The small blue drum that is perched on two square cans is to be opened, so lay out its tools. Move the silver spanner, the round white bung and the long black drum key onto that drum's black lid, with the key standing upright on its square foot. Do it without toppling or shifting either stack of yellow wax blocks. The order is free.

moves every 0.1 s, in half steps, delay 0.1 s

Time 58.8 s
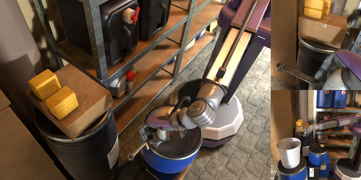C552 R523683331469588463423500564000t518536604i519558604m507533573r492529566l483531559e574635356

R601570504
R598572516t500502498
R595570527m500500501l500500501
R590572543i501494497
R582570557501498498500
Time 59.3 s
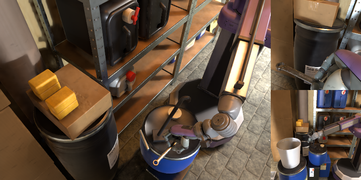C552 R547700335468587463424499565000t518535604i519558604m507533573r492529566l483530559e595650360

R574568571m500500499l501501500
R568566581
R563564586
R558566588
R555566580
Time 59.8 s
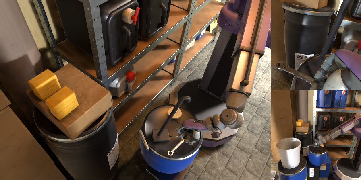C552 R563717353469588463423499564000t518535604i519558605m507533572r492529566l483531559e609663378

R546562570
R536558554
R524552541
R516544524
R508530512
